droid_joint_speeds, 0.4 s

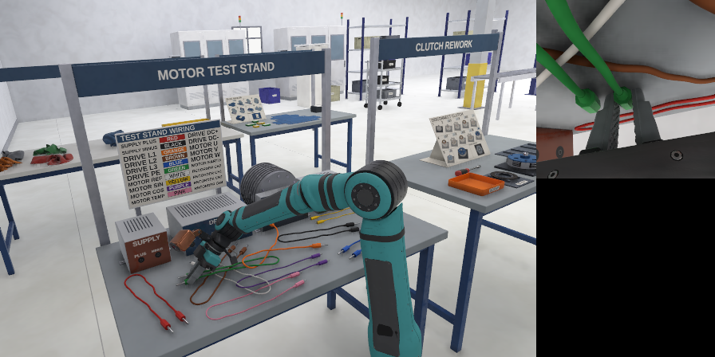R joints -22 3 116 53 50 -94, 619 369 17, 8 69 -72, -99 12 0, 15. Base. Camera -438 643 735, 82 -46 -33, -51 -86 -5

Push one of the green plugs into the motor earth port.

[0.01, -0.05, -0.06, -0.07, 0.05, 0.13, 1.00, 0.000, 0.000, 0.000]
